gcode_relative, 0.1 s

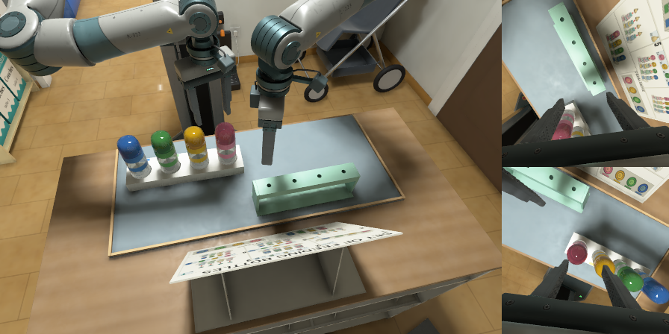R 502 87 229, 1 0 -100, 38 -92 0, 72. L 622 217 231, 1 0 -100, 97 -23 1, 91. Base. Camera 1077 115 764, -59 8 -80, 12 99 1

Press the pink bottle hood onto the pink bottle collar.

T1 G91 G1 X-3.8 Y-28.4 Z3.7
T2 G91 G1 X-15.9 Y13.6 Z3.4 A0.0 B0.0 C0.0 S100.2
